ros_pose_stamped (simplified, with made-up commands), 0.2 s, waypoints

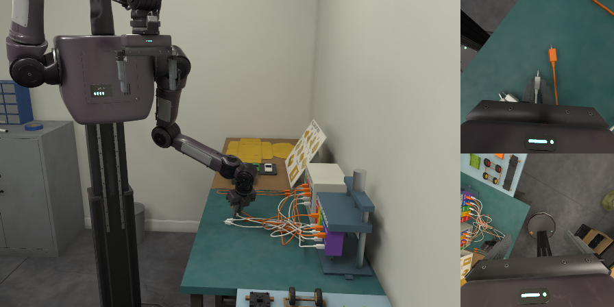R 442 36 591, 0 0 -100, 0 -100 0, 110. L 115 460 17, -38 -1 -92, -3 100 0, 11. Base. Camera 1366 -211 706, -85 44 -29, 45 89 0
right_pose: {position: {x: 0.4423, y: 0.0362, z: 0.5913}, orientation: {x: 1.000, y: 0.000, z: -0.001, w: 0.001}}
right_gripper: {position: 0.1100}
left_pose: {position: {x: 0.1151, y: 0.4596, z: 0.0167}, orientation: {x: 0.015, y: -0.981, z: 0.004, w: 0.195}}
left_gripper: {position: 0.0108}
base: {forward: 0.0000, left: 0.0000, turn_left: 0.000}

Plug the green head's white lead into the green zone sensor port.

right_pose: {position: {x: 0.4426, y: 0.0364, z: 0.5914}, orientation: {x: 1.000, y: 0.000, z: -0.001, w: 0.000}}
left_pose: {position: {x: 0.1151, y: 0.4596, z: 0.0867}, orientation: {x: 0.020, y: -0.981, z: 0.004, w: 0.194}}
left_gripper: {position: 0.0000}
base: {forward: 0.0001, left: -0.0001, turn_left: 0.000}
